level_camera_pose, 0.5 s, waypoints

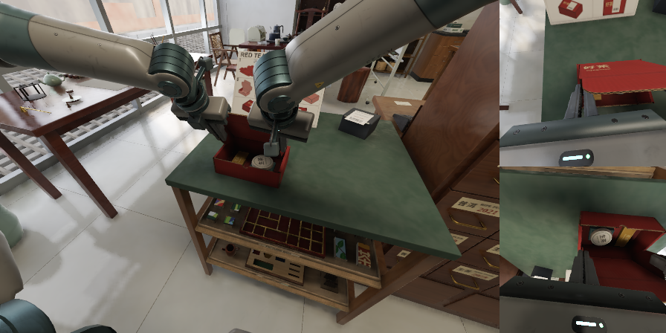R 90 304 441, 18 82 54, -92 -5 38, 2. L -87 307 503, 20 83 52, 96 -5 -28, 6. Base. Head 13 41. Camera 432, 0 65 76, 100 0 0
R523576360518582554408495538002 L478577376520583552596495472006 B500500500 E500500

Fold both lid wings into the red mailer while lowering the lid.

R522578360518581556407495538000 L472568372518587546594498467012
